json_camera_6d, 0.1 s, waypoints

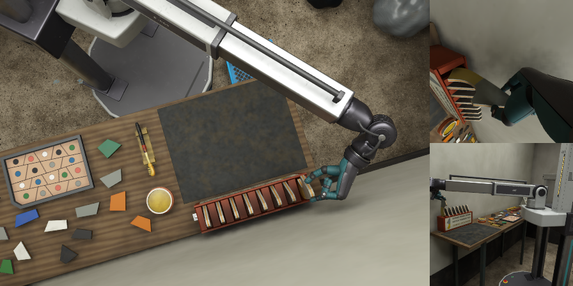R 253 118 1055, -85 21 48, 29 95 10, 12, tips 17 29 121, 14 81 123, 7 32 70, -8 28 64, -17 31 57. Base. Camera 2144, 0 -9 -100
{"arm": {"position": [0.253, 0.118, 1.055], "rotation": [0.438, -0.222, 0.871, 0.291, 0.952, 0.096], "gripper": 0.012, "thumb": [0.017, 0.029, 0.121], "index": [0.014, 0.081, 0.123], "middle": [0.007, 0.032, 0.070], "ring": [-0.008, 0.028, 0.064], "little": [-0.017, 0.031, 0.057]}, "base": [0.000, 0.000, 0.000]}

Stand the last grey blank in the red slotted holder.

{"arm": {"position": [0.253, 0.120, 1.085], "rotation": [0.435, -0.220, 0.873, 0.291, 0.952, 0.094], "gripper": 0.000, "thumb": [0.017, 0.041, 0.117], "index": [0.015, 0.070, 0.123], "middle": [0.007, 0.032, 0.070], "ring": [-0.008, 0.029, 0.063], "little": [-0.016, 0.031, 0.057]}, "base": [-0.001, 0.000, 0.000]}
